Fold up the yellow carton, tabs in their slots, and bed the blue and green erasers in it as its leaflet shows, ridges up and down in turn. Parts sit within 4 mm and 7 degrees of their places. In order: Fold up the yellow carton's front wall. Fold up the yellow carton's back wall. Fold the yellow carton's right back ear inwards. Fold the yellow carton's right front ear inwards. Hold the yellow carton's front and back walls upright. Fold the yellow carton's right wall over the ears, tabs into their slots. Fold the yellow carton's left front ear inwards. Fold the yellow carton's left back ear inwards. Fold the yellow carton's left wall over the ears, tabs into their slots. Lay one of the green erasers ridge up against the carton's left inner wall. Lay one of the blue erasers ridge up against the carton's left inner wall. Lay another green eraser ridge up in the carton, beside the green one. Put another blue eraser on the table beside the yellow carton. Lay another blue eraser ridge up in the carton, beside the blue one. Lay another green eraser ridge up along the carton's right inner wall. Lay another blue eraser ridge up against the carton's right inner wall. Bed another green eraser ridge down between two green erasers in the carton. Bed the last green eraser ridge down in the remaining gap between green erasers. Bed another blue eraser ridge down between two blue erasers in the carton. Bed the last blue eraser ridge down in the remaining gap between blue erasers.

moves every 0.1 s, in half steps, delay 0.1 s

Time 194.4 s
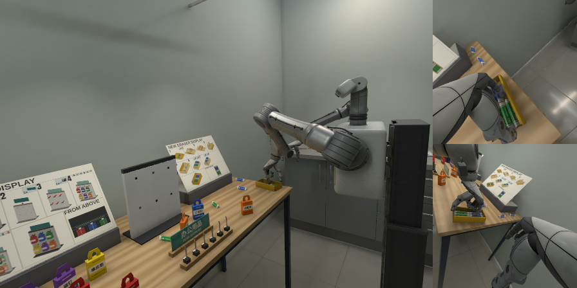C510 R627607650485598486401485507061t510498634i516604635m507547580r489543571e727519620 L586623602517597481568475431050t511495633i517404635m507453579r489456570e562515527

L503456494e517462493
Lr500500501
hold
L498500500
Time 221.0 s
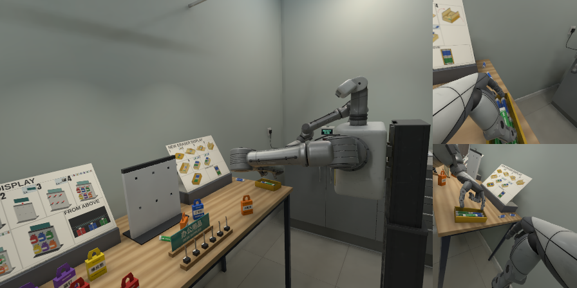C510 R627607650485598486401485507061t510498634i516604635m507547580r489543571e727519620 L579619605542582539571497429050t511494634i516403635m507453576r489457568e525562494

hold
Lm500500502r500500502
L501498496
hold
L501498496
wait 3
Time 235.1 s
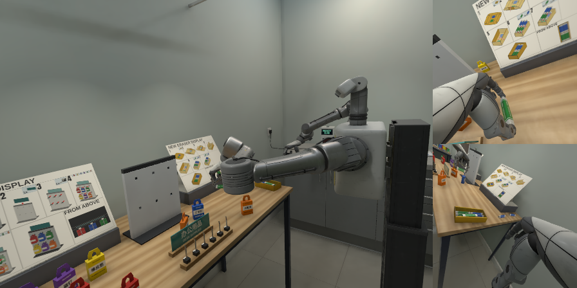C510 R627607650485598486401485507061t510498634i516604635m507547580r489543571e726519620 L507603534515599503591487461041t512488634i517410635m507451568r489453560e514558433

L604510598483516507500t499489499e494510651
L604510598482516511500t499489499e505504655
L604514598483518516500t499489499e518500655
L606518596485518518500t499489499
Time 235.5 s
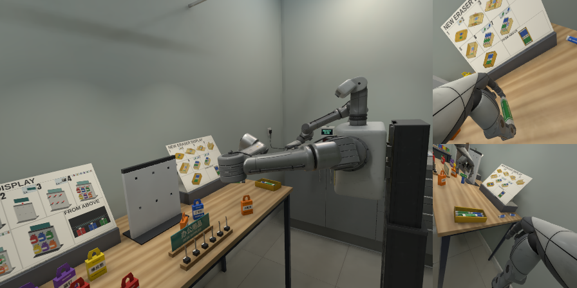C510 R627607650485598486401486507061t510498634i516604635m507547580r489543571e727520620 L528606555507599488587488452041t512488634i517410635m507451568r489453560e514559464

L606520596484518522500t499489499e547480662
L608524594484518526500t499489499e563452664
L606526594485518530500t499489499e579440661
L607528592485518530500t499489499e597438653
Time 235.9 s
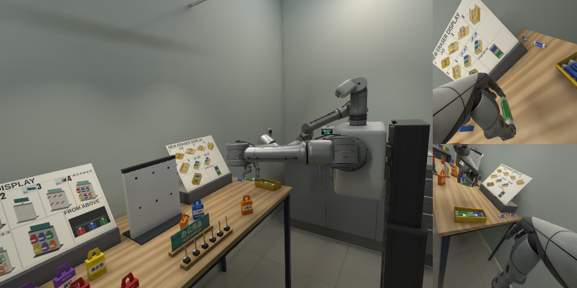C510 R627607650485598486401485507061t510498634i516604635m507547580r489543571e727519620 L548611575487596476582497443041t512488634i517410635m507451568r489453560e526551498

L603530590485518528500t499489499e615458644
L599528589486518524500t499489499e618490624
L592534582487516518500t499489499e615520604
L582536572490514513500t499489499e606528582
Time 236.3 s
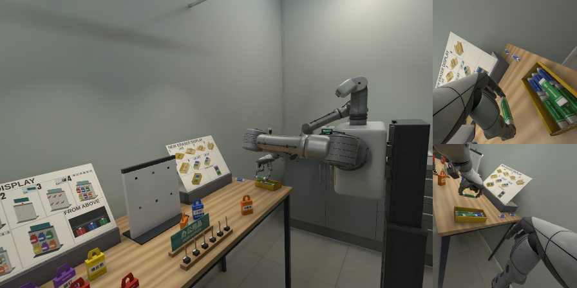C510 R627607650485598486401485507061t510498634i516604635m507547580r489543571e727519620 L568617594467589467574503433041t512488634i517410635m507451568r489453560e550547525

L567534559491512509500t499489499e595528562
L539520535t499489499e557516534
L515506510t499489499e522510514
Lt499489499
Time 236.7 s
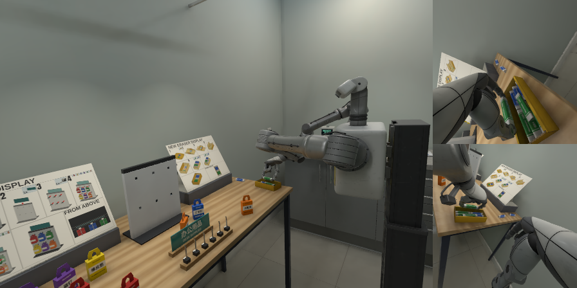C510 R627607650484598486401485507061t510498634i516604635m507547580r489543571e727520620 L577622603462585465571502429041t512488634i517410635m507451568r489453560e563550533

Lt499489499
Lt499489499
Lt499489499
L500510498t499489499
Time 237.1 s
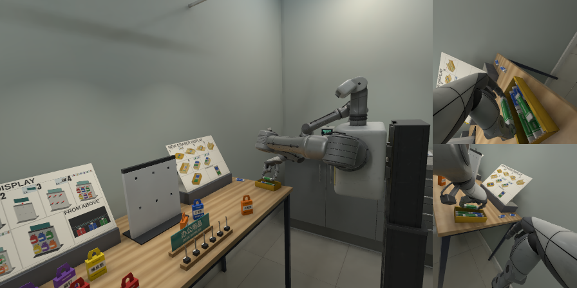C510 R627607650485598486401485507061t510498634i516604635m507547580r489543571e727520620 L577622602462586465571502429041t512488634i517410635m507451568r489453560e562551533

L499532496t499489499
L497544495t499489499
L499540496t499489499
L499528496t499489499
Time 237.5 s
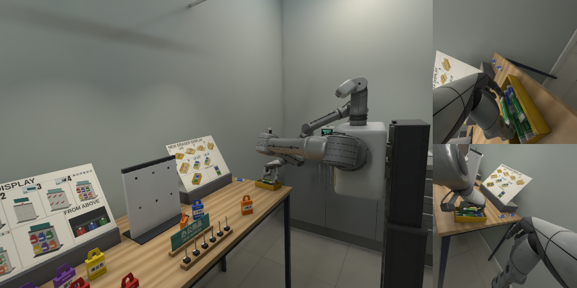C510 R627607650485598486401485507061t510498634i516604635m507547580r489543571e727520620 L576630602463586465571502429041t512488634i517410635m507451568r489453560e563556533

L501518496t499489499
L500508498t499489499
Lt499489499i501510500
Lt498488499
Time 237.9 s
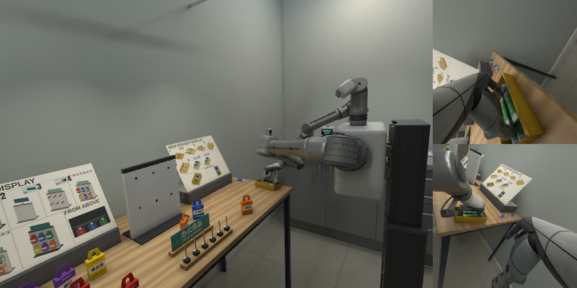C510 R627607650485598486401485507061t510498634i516604635m507547580r489543571e727520620 L576632602462586465571502429041t512489634i517410635m507451568r489453560e563557533

Lt498489500
Lt498489499
L501502496t499493500i501507500
Lt500498500i500502500
L501500496t500501500i500499500
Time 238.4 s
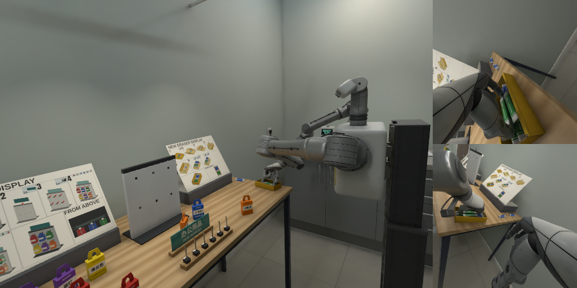C510 R627607650485598486401485507061t510498634i516604635m507547580r489543571e727520620 L576632602462586465571502429042t512489634i517410636m507451568r489453560e563557533

hold
Lt500501500i500499500
L500500498500500502500t500501500
Lt499504500i500497500
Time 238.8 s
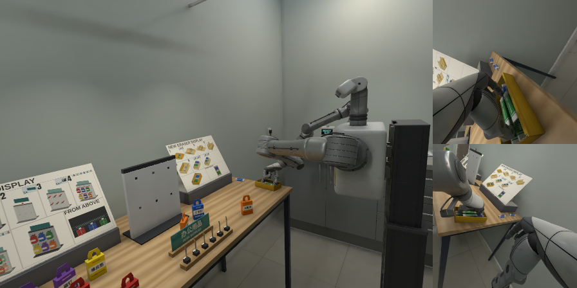C510 R627607650485598486401485507061t510498634i516604635m507547580r489543571e727520620 L576632602462586465571502429045t512490634i516408635m507451568r489453560e563558533

L500498498500500500500t499505500i500496500
L501498496i501495500
hold
L501496496498500498500i501499500
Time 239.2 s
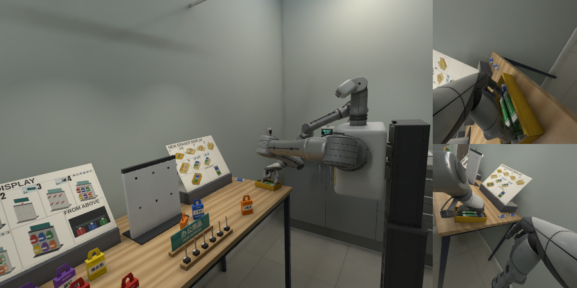C510 R627607650485598486401485507061t510498634i516604635m507547580r489543571e727520620 L576632602462586465571502429051t511495634i517403636m507451568r489453560e563558533

L498488498487500490500
L496482499479500482500t500499500
L496480501475500478500i500501500e506486503
L498484502477500478500m500501505r500502504
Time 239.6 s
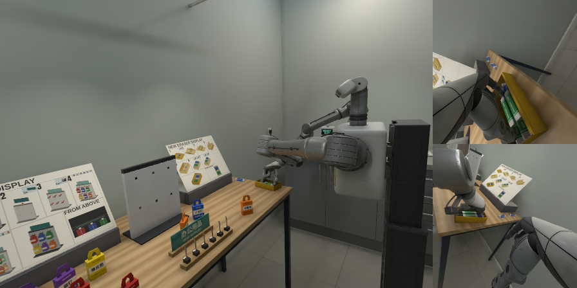C510 R627607650485598486401485507061t510498634i516604635m507547580r489543571e727520620 L576630602470585456570489430052t511495634i517403636m507451568r489453560e563556533

L500488498482500483500i499500500m500502508r500501505
L505492493488500488500i499500500m500502508r500501506
L510494485m500500506r500501506
L513496482m500499504
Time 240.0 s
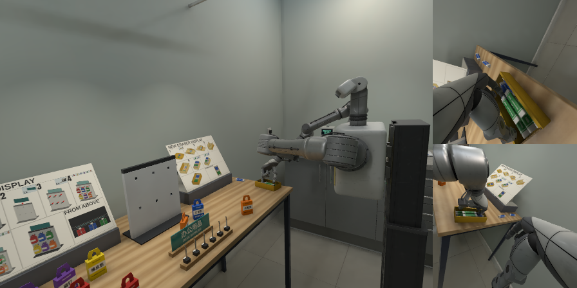C510 R627607650485598486401485507061t510498634i516604635m507547580r489543571e727520620 L577628601479582447568473432050t511495634i516403635m507454576r489455566e563555533

L515498480r500501503e500492500
L515498480m500500501e504480503
L515496480e505480505
L513492482502500502500e504480503
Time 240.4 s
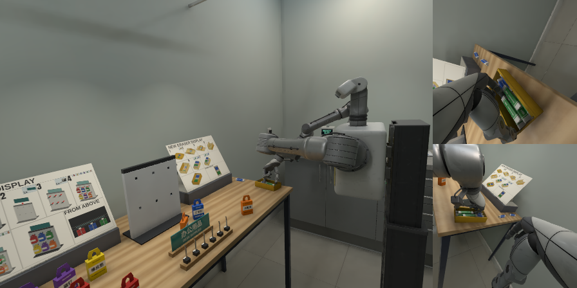C510 R627607650485598486401485507061t510498634i516604635m507547580r489543571e727520620 L580628598479582447568473432050t511495634i516403635m507453579r489456570e563552533

L506484491505500505500e504480503
L498470502511500510500
L495454503520500515500
L498448500521500520500m500500501r500500501
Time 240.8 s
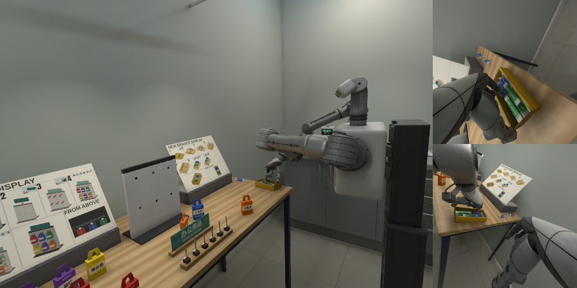C510 R627607650485598486401485507061t510498634i516604635m507547580r489543571e727520620 L580624597475584451569481430050t511495634i516403635m507453579r489456570e562546533

L501466496514500512500
L501486496505500505500
hold
hold
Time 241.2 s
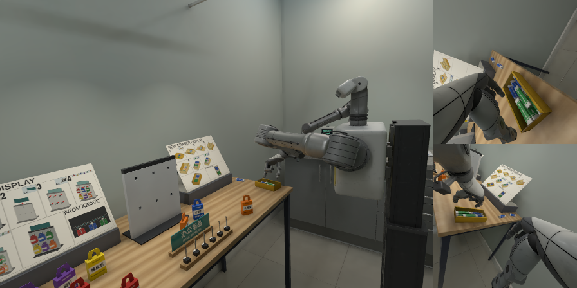C510 R627607650485598486401485507061t510498634i516604635m507547580r489543571e727520620 L580619598468585459570492429050t511495634i516403635m507453580r489456571e562543532

L496504512505494479500
L490508525513490458500
L485512530519488444500
L483514530519490444500
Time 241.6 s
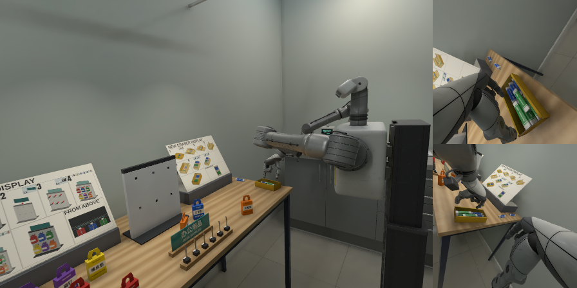C510 R627607650484598486401485507061t510498634i516604635m507547580r489543571e727520620 L579620601486592463571483432050t511495634i516403635m507453580r489456571e554548528

L489520520515492460500
L494526511510494477500
L501530504506498489500
L502528498e502518502
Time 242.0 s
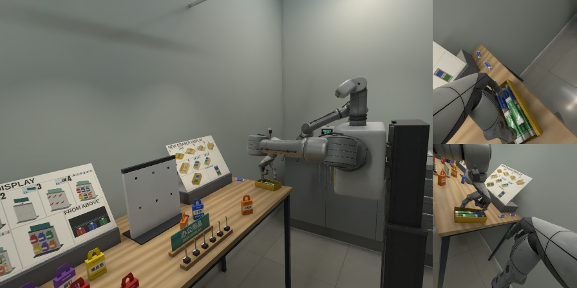C510 R627607650485598486401485507061t510498634i516604635m507547580r489543571e727520620 L578625606511595471569472433050t511495634i516403635m507453580r489456571e549555524

L506516491
L511504484
L513498480
L515498480
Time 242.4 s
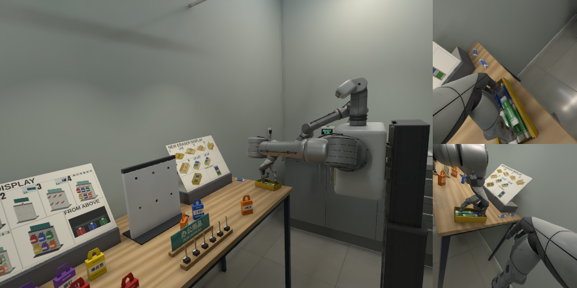C510 R627607650485598486401485507061t510498634i516604635m507547580r489543571e727520620 L580628605512595472568472433050t511495634i516403635m507453580r489456571e548556523

L515498480
L517498482
L517498482
L515496484
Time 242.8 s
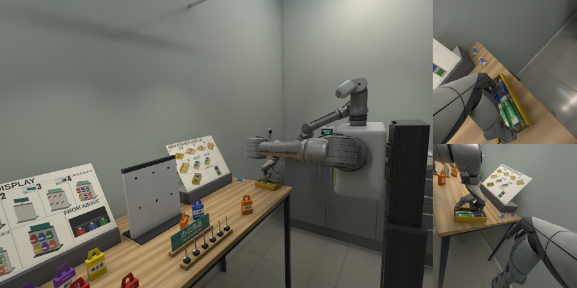C510 R627607650485598486401485507061t510498634i516604635m507547580r489543571e727520620 L583628601512595472568472433050t511495634i516403635m507453580r489456571e547556522

L505484493
L496470501
L493460503
L496458499
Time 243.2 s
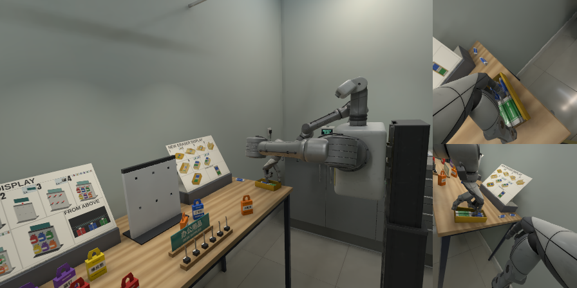C510 R627607650485598486401485507061t510498634i516604635m507547580r489543571e727520620 L584625601512595472568472433050t511495634i516403635m507453580r489456571e547553522

L500458498
L500460498
L500474498
L500488498
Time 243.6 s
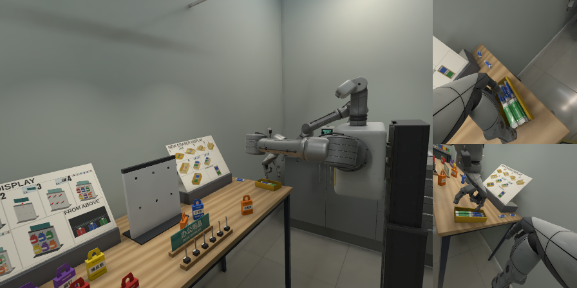C510 R627607650485598486401485507061t510498634i516604635m507547580r489543571e727520620 L583617601512595472568472433050t511495634i516403635m507453580r489456571e546549522

hold
hold
hold
B502494497
B506482493
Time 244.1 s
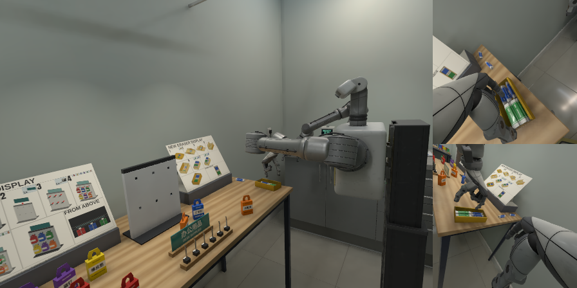C510 R627607650485598486401485507061t510498634i516604635m507547580r489543571e727520620 L583616601512595472568471433050t511495634i516403635m507453580r489456571e547549523

B510469488
B513459484
B515451481
B516447479
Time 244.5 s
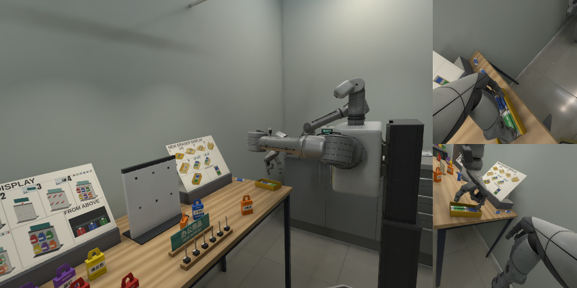C510 R637607665484598487402486511061t510498634i516604635m507547580r489543571e738520633 L592616617511595471566471430050t511495634i516403635m507453580r489456571e554550544

B517446479
B516448479
B515453482
B512462485
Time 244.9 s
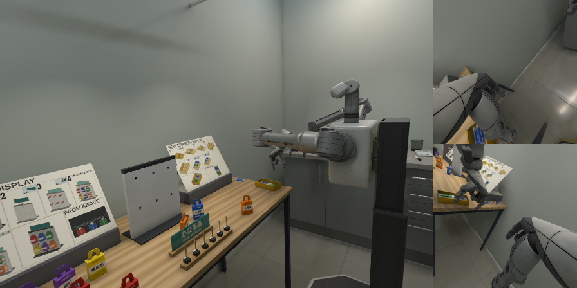C510 R655607688483598488403485517061t510498634i516604635m507547580r489543571e753520649 L607616643509595471561471427050t511495634i516403635m507453580r489456571e563549570

B509473489
B504487494
hold
hold
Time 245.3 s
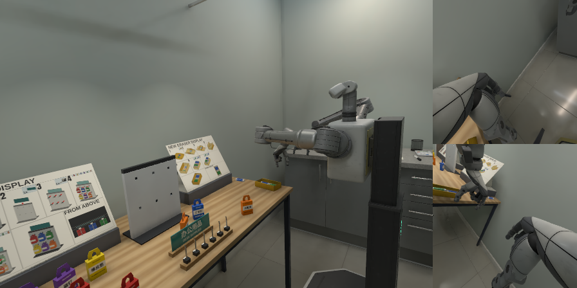C510 R663607698483598488403485519061t510498634i516604635m507547580r489543571e759520654 L614617654508595470560471425050t511495634i516403635m507453580r489456571e567549579

hold
hold
hold
hold
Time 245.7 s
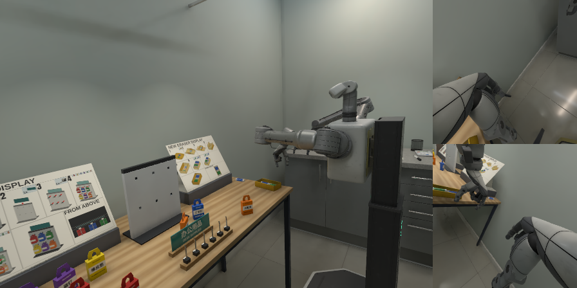C510 R663607697483598488403485519061t510498634i516604635m507547580r489543571e758520655 L613616654508595470560471425050t511495634i516403635m507453580r489456571e567549580

hold
hold
hold
hold
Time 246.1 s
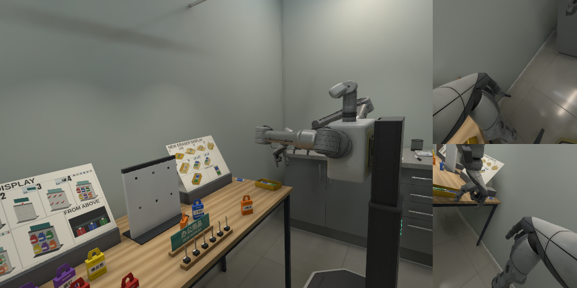C510 R663607697483598488403485519061t510498634i516604635m507547580r489543571e758520655 L613616653508595471560471425050t511495634i516403635m507453580r489456571e567549579

L470488497499496506500t500503500i500497500
L436476496498492514500t499506500i500494500
L404476493495490519500t499509500i500491500
L388484492494488523500t499509500i500491500
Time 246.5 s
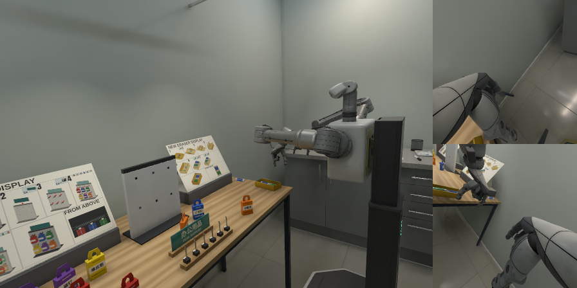C510 R663607697483598488403485519061t510498634i516604635m507547580r489543571e758520655 L605614653504595470564474427057t510499634i516399636m507453580r489456571e564546577

L377492494494486527500
L375496496494486527500e487486490
L377498494494486527500e491488492
L378500492496486528500e493494495
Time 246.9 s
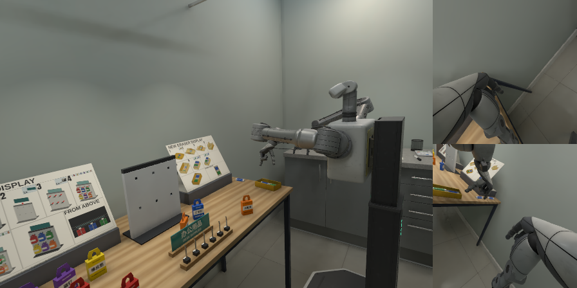C510 R663607697483598488403485519061t510498634i516604635m507547580r489543571e758520655 L579612652490593464574483435068t509506634i516391635m507453580r489456571e560543574

L376502492495486530500e496502497
L377506494496488528500e498510500
L389524494494490525500e503526505
L406544495497490522500e509540509
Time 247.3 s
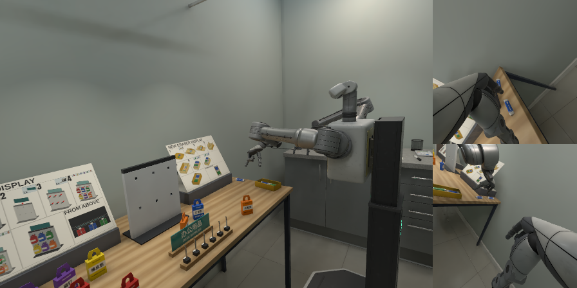C510 R663607697483598488403485519061t510498634i516604635m507547580r489543571e758520655 L553614650477588459582495443068t509506634i516391635m507453580r489456571e559544573

L428560496497492518500e516548515
L446560495498494514500
L472542496
hold
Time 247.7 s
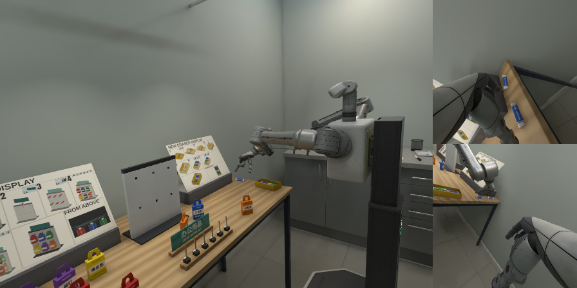C510 R663607697483598488403485519061t510498634i516604635m507547580r489543571e758520655 L539625649471584454586502449068t509506634i516391635m507453580r489456571e561553575

hold
hold
L494516489t500499500i500501500
L487534482t501495500i500505500
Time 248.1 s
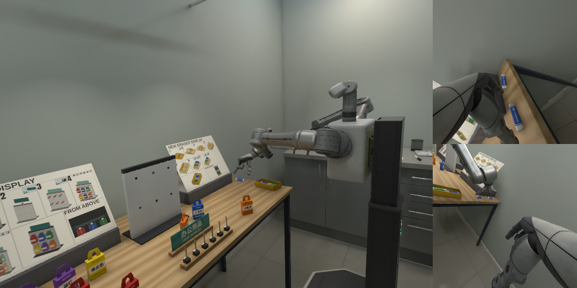C510 R663607697483598488403485519061t510498634i516604635m507547580r489543571e758520655 L539626649470584455585503448068t509506634i516391635m507453580r489456571e560553574

L483538477t501492500i500508500
L487528482502500500500t502491500i500509500
L491522482t502490500i500510500
L494518487t502490500i500510500
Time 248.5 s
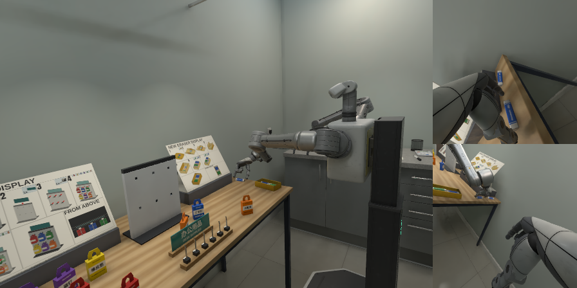C510 R663607697483598488403485519061t510498634i516604635m507547580r489543571e758520655 L536633646470584455585503448053t511497634i516401636m507453580r489456571e558557572

L495510491t502490500i500510500
Lt500496500i500503500
L499500496t500493500i501507500m500500497r500500497
Lt500489500i501510500
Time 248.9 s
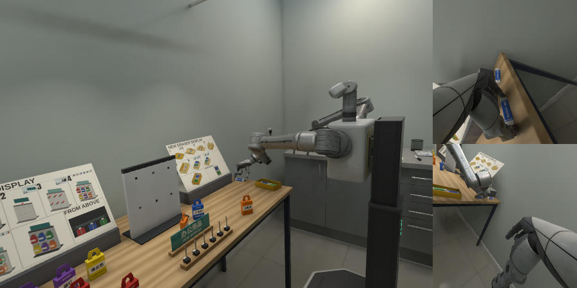C510 R663607697483598488403485519061t510498634i516604635m507547580r489543571e758520655 L535635645470584455585503448043t512490634i516409636m507453579r489456570e557558572

L501500496t500489500m500500496r500500497
Lt500488499i500511499m500500497r500500497
Lt500489499m500500497r500500497
Lt500489499m500500497r500500497
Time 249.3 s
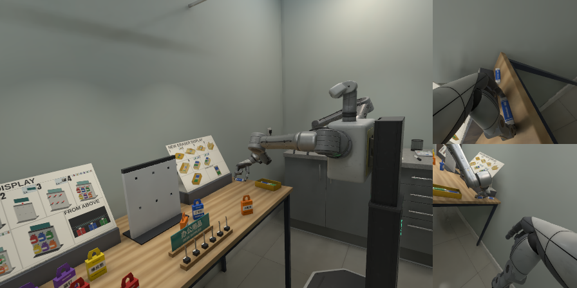C510 R663607697483598488403485519061t510498634i516604635m507547580r489543571e758520655 L535635645470584455585503448041t512489634i516411635m507453574r489456566e557558571

Lt500489499m500500497r500499497
L501494496t500489500i501509500m500500497r500499497
L506468499502502498500t500489500m500500497r500499497
L513436496505502495500t500489500m500500497e487452494
L524408476510500485500t500489499i501511499m500499497r500499498
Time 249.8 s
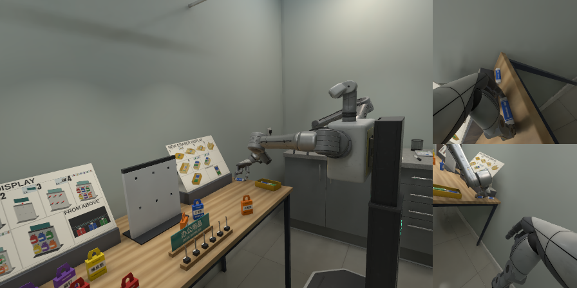C510 R663607697483598488403485519061t510498634i516604635m507547580r489543571e758520655 L536632645470585456585502447041t512488634i516410636m507453570r489455562e555554570

L536398451519500473500t500490499
L551420425527502458500t500490499m500499499
L562454407533504447500t500489499i501510500e405476371
L567480397536504441500t500489499e410502354
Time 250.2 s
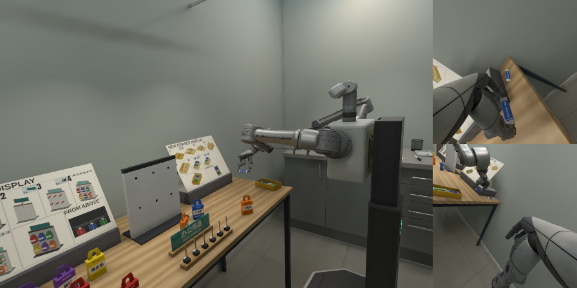C510 R663607697483598488403485519061t510498634i516604635m507547580r489543571e758520655 L545615635488595470584493446042t512489634i517411635m507452568r489454560e539542550

L569492396536504439500t500489499
L569502396536502439500t499490499
L569506398536502439500t499490499
L562518407533504445500t499490499
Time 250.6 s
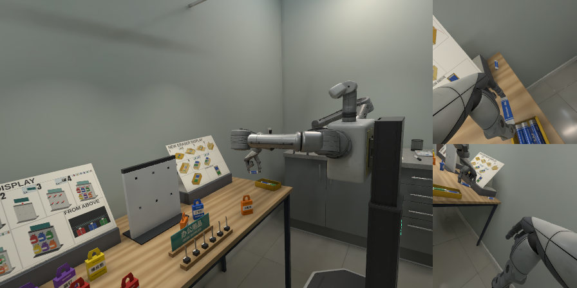C510 R663607697483598488403485519061t510498634i516604635m507547580r489543571e758520655 L561614616527596497576477439041t512488634i517410636m507451568r489454560e526551517

L551526423528504454500t499490499e486560372
L532520454517502472500t499490499
L513508482506500487500t499490499
Lt499490499
